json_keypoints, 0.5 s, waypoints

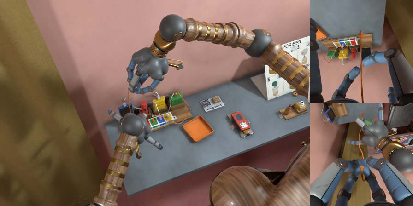R 632 254 584, 18 47 -86, -44 82 35, 5, tips 0 -11 179, 14 0 179, 1 13 179, -11 0 178. L 645 285 297, 47 -18 -87, -32 88 -35, 18, tips 0 20 162, 135 0 167, 0 -18 162, -135 0 166. Base. Camera -44 514 1425, 54 -27 -80, -51 -86 -6
{"right": {"points": [609.9, 197.6, 687.7, 637.1, 243.8, 579.6, 626.3, 264.0, 588.3], "thumb": [0.0, -11.1, 178.6], "index": [13.5, 0.2, 178.8], "middle": [0.5, 13.0, 178.8], "ring": [-10.9, 0.0, 177.8]}, "left": {"points": [588.9, 306.3, 401.2, 638.6, 301.4, 290.5, 650.8, 268.3, 303.9], "thumb": [0.0, 19.6, 162.5], "index": [135.1, 0.1, 166.5], "middle": [0.2, -17.7, 161.5], "ring": [-135.0, -0.1, 165.8]}, "base": [0.0, 0.0, 0.000]}

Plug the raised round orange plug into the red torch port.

{"right": {"points": [609.8, 197.8, 687.4, 636.0, 245.8, 580.2, 627.2, 262.3, 587.2], "thumb": [0.0, 10.8, 163.7], "index": [-18.3, -0.6, 156.6], "middle": [0.2, -19.3, 156.3], "ring": [18.0, 0.0, 155.9]}, "left": {"points": [588.8, 306.7, 401.3, 636.7, 306.8, 288.5, 652.6, 263.4, 306.1], "thumb": [0.0, 24.1, 162.8], "index": [145.0, 0.1, 158.3], "middle": [0.2, -24.2, 162.9], "ring": [-145.5, 0.0, 157.7]}, "base": [0.1, 0.0, 0.000]}
